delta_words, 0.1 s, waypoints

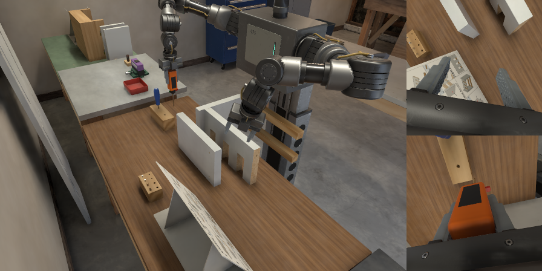R -168 652 1384, -1 100 1, 86 0 51, 42. L 116 592 819, -19 93 32, 94 27 -22, 72. Base. Camera 937, -1 59 81, 100 1 0

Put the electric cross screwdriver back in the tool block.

R left 5 up 3 away 11 tipaway 0 close 10 L right 0 tipaway 0 B500500500
